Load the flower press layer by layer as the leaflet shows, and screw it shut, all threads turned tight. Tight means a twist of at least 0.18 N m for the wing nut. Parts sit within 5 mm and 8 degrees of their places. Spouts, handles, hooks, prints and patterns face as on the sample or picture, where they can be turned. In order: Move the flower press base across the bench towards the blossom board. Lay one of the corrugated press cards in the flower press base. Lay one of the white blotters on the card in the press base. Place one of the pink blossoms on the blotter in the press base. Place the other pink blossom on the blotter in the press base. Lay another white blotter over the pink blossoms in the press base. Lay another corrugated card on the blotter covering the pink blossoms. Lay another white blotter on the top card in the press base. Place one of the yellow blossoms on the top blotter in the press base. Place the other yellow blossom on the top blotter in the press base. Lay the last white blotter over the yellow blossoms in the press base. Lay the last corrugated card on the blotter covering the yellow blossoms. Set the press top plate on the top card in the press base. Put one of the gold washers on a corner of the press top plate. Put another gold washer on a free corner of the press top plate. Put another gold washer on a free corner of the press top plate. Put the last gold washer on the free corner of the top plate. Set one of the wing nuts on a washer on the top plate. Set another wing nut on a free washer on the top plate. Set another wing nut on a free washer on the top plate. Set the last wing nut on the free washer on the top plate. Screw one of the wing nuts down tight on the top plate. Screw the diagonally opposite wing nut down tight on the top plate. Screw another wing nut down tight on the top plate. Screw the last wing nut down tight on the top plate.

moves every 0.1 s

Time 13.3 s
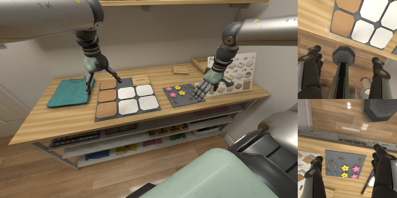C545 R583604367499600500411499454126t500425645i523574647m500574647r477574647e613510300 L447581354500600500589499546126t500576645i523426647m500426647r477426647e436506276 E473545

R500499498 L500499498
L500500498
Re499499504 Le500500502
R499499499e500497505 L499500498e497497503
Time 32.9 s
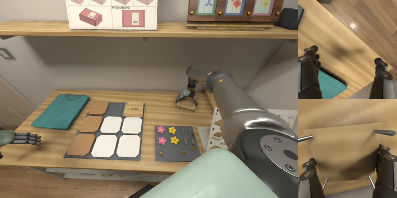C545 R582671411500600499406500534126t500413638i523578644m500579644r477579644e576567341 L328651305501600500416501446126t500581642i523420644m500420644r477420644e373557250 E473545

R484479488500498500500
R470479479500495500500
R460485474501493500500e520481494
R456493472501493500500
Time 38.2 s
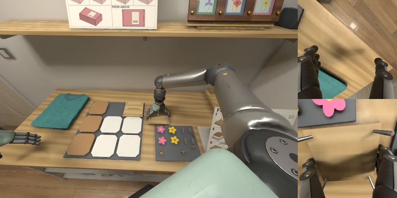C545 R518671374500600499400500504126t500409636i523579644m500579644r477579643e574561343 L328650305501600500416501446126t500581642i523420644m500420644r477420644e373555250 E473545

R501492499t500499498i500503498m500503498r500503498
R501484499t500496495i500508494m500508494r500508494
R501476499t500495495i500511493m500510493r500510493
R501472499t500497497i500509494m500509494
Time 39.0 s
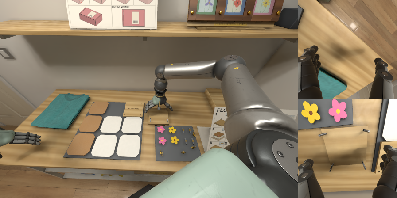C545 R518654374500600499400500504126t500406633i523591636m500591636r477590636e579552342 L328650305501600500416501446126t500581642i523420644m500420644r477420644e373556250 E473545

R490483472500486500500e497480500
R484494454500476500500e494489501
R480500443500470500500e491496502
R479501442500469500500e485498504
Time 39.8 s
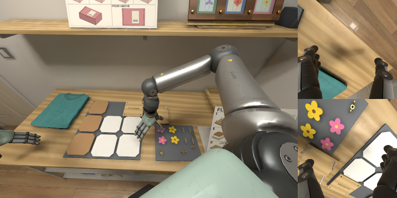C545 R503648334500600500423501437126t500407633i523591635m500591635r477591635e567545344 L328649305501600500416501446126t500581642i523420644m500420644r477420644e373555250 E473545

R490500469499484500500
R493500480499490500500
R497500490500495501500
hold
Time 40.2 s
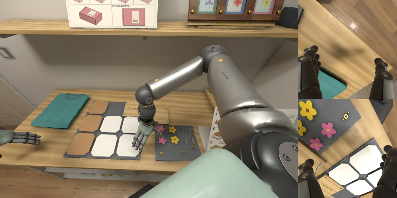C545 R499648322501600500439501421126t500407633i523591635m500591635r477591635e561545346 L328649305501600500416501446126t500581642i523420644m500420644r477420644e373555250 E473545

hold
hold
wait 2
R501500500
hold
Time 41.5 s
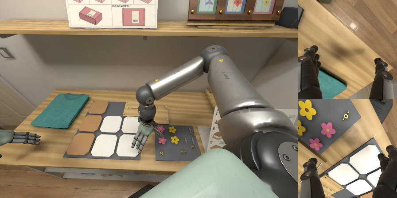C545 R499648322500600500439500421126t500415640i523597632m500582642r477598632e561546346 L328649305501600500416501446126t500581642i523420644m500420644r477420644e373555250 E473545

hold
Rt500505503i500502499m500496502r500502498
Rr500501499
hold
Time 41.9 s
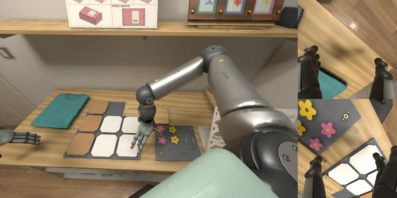C545 R499648322500600500439500421126t500423645i523603629m500574646r477602629e561546346 L328649305501600500416501446126t500581642i523420644m500420644r477420644e373555250 E473545

Rr500500501 B500500497
B501501487
Rr500500501 B502503474
B503505461
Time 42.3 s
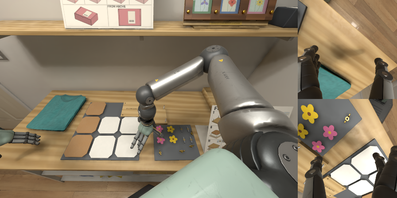C545 R499648322500600500439500421126t500424645i523602629m500574646r477603629e561546346 L328649306501600500416501446126t500581642i523420644m500420644r477420644e373555250 E473545

B504506449
Rr500501499 B504507440
R502499500r500502498 B505508432
B505508427
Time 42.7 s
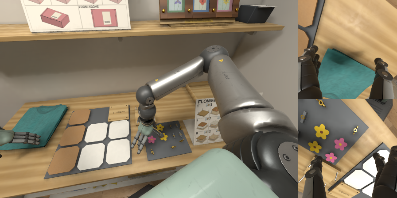C545 R499648322500600500439500421126t500424645i523602629m500574646r477601631e561546346 L328650305501600500416501446126t500581642i523420644m500420644r477420644e373555250 E473545

B506508426
B506508427
B505507432
B504507437
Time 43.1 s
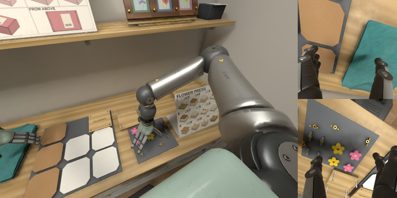C545 R499648322500600500439500421126t500424645i523602629m500574646r477601631e561546345 L328650305501600500416501446126t500581642i523420644m500420644r477420644e373555250 E473545

B504506446
B503505456
B502503468
B501502481
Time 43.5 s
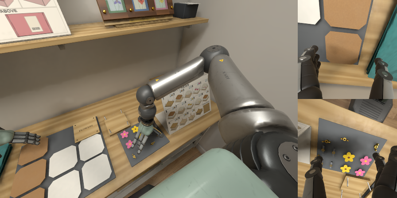C545 R499648322500600500439500421126t500424645i523602629m500574646r477601631e561546345 L328649305501600500416501446126t500581642i523420644m500420644r477420644e373555250 E473545

hold
hold
hold
hold
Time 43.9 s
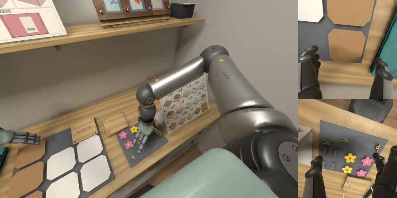C545 R499648322500600500439500421126t500424645i523602629m500574646r477601631e561546346 L328649305501600500416501446126t500581642i523420644m500420644r477420644e373555250 E473545

hold
hold
E513501
E540504
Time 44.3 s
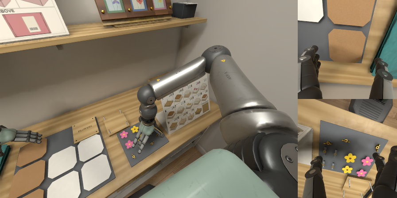C545 R500648322500600500438500422126t500424645i523602629m500574646r477601631e563546345 L329649307501600500415501447126t500581642i523420644m500420644r477420644e373555251 E473545

E574507
E604509
E623510
E624510
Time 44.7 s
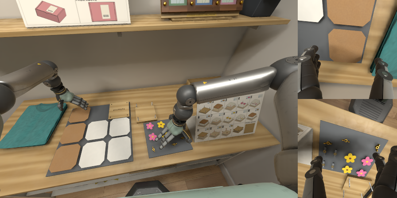C547 R541647314500600500410500457126t500424645i523602629m500574646r477601631e607545306 L381649375501600500401501489126t500581642i523420644m500420644r477420644e396554306 E499547

E609509
E578507
hold
hold
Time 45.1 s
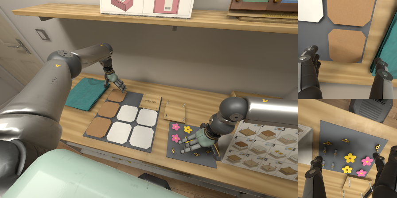C549 R566647297500600500401500488126t500424645i523602629m500574646r477601631e626544269 L433648406501600499402501521126t500581642i523420644m500420644r477420644e425554335 E518549

hold
hold
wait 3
L503502498
L505505498500501500500
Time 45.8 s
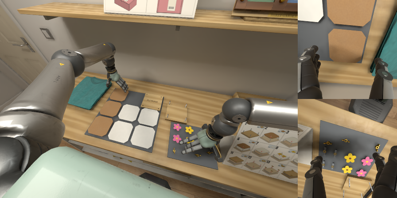C549 R567646296500600500401500490126t500424645i523602629m500574646r477601631e627544267 L437648408501600499403501523126t500581642i523420644m500420644r477420644e428554337 E519549

L506507498
L506506499501501500500
L504503499
hold
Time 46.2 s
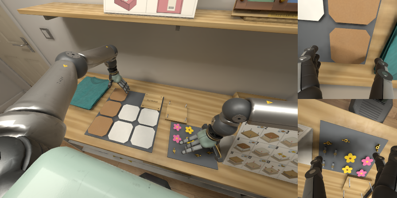C549 R567646296500600500401500490126t500424645i523602629m500574646r477601631e627544266 L439651408501600500403501525126t500581642i523420644m500420644r477420644e429556337 E519549

hold
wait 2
L500498497
L500498496
L500498496
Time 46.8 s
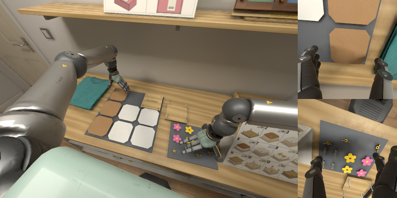C549 R567646296500600500401500490126t500424645i523602629m500574646r477601631e627544267 L439651408501600500403501525126t500581642i523420644m500420644r477420644e429555337 E519549

hold
hold
hold
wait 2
L500505497
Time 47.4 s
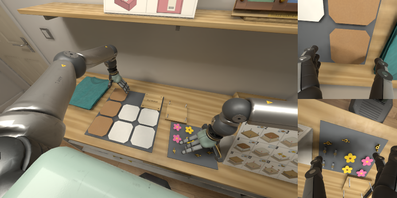C549 R567646296500600500401500490126t500424645i523602629m500574646r477601631e627544267 L439651407501600500403501525126t500581642i523420644m500420644r477420644e428555337 E519549

L499513497
L498520497500499500500
L498523498
L499520498e514512500
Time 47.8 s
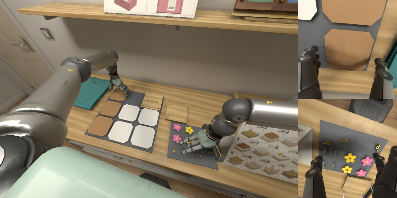C549 R567647296500600500401500490126t500424645i523602629m500574646r477601631e627544267 L438661407501600500403501524126t500581642i523420644m500420644r477420644e431561337 E519549

L500515498501500500500e512510500
L500511498e511512500
L500510496
L500505497
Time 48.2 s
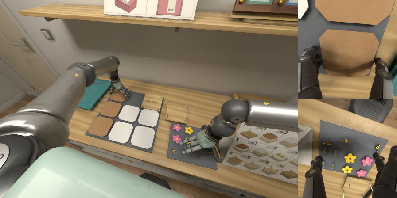C549 R567648296500600500401500490126t500424645i523602629m500574646r477601631e627545267 L438668407501600500403501524126t500581642i523420644m500420644r477420644e433566337 E519549

hold
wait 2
Lt500494503i500504502m500504502r500504502
Lt500492503i500505503m500505503r500505503
Li500505503m500505503r500505503
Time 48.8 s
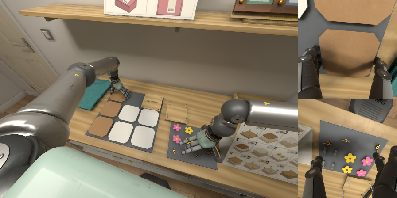C549 R567648296500600500401500490126t500424645i523602629m500574646r477601631e627545267 L438668407501600500403501524126t500579643i523422645m500422645r477422645e433566337 E519549

Lt500498502i500505502m500505502r500505502
Lt500505498i500506501m500506501
Lt500502500i500502501m500502501r500502501
L500499498t500497501r500501501
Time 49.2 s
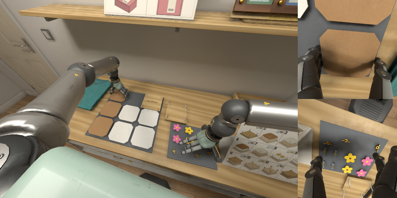C549 R567648296500600500401500490126t500424645i523602629m500574646r477601631e627545267 L438668407501600500403501524126t500579643i523428647m500428647r477427647e433566337 E519549

Lr500501501
L501495497t500494503i500504501m500504501r500505501
L501487497t500496502i500506501m500505501
L500478497
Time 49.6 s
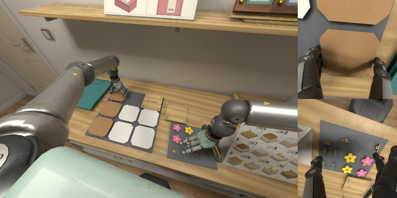C549 R567648296500600500401500490126t500424645i523602629m500574646r477601631e627545267 L438666407501600501403501524126t500578644i523429647m500428647r477429647e432565337 E519549

L500472497t500495502i500502500r500503500
L507471494m500502500r500502500
L521474489
L536481484
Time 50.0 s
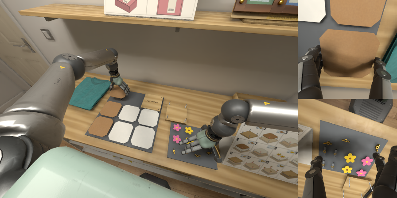C549 R567648296500600500401500490126t500424645i523602629m500574646r477601631e627545267 L441655406501600501403501524126t500578644i523429647m500429647r477429647e426556336 E519549

L551491479
L559498476
L560500476e521499506
L559499477e528493506
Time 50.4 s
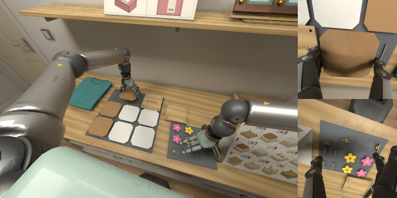C549 R567648296500600500401500490126t500424645i523602629m500574646r477601631e627545267 L464652398501600501403501524126t500578644i523428647m500428646r477428646e429555337 E519549

L561499476500501500500e532496505
L560499476e534501505
L560499476e538504504
L560498477e543498502
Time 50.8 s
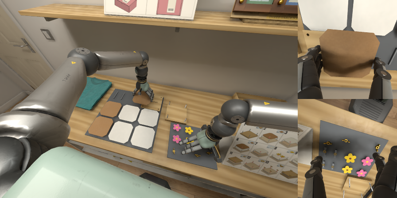C549 R567648296500600500401500490126t500424645i523602629m500574646r477601631e627545267 L493652387501600501403501524126t500578644i523428647m500428646r477428646e442553339 E519549

L560500476e547497500
L559499477500501500500t500496501i500503501m500503501r500504501
L560499476
L560499476
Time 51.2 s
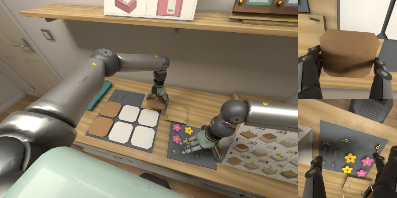C549 R567649296500600500401500490126t500424645i523602629m500574646r477601631e626546267 L520653377501600500403501525126t500578643i523429647m500429646r477429646e462554338 E519549

L560500476
L556500477
L548502480
L537504485
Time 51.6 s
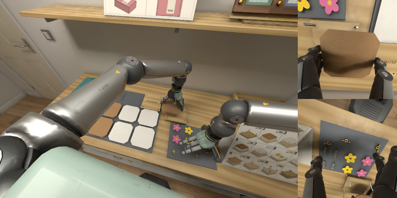C549 R567649296500600500401500490126t500424645i523602629m500574646r477601631e626546267 L545654367501600500403501525126t500578643i523429647m500429647r477429646e485557330 E519549

L524504489
L513502494
L503500498
hold
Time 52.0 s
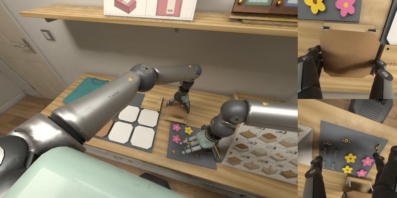C549 R567649296500600500401500490126t500424645i523602629m500574646r477601631e626546267 L552655365501600500403501525126t500578643i523429647m500429647r477429646e494560324 E519549

L498499499
hold
hold
hold
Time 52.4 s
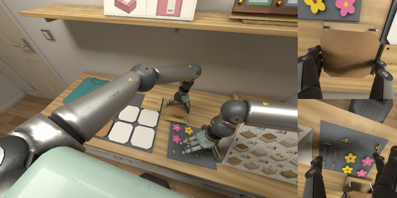C549 R567649296500600500401500490126t500424645i523602629m500574646r477601631e626546267 L553655365501600500403501525126t500578643i523429647m500429647r477429646e494560324 E519549

hold
L496500499
L495500499
L496499499
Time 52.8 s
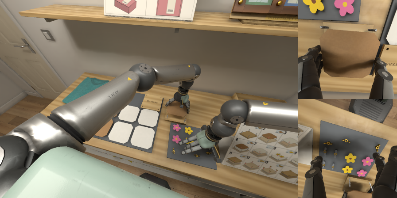C549 R567649296500600500401500490126t500424645i523602629m500574646r477601631e626546267 L552656365501600500403501525126t500578643i523429647m500429647r477429646e493560325 E519549

hold
hold
hold
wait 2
L499501494500499500500
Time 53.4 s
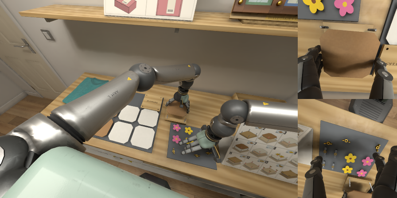C549 R567649296500600500401500490126t500424645i523602629m500574646r477601631e626546267 L552655365501600500403501525126t500578643i523429647m500429647r477429646e493560325 E519549

L500504490499498501500
L500509491499498501500
L499512495
L498514498
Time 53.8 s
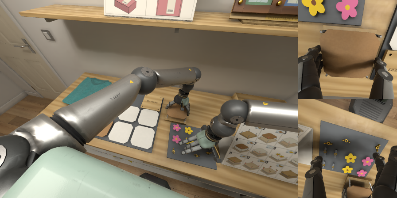C549 R567649296500600500401500490126t500424645i523602629m500574646r477601631e626546267 L552660362500600499403500523126t500578643i523429647m500429647r477429646e495562324 E519549

L498514499e507510494
L498514499e507509494
L498511499e506509494
L498506498
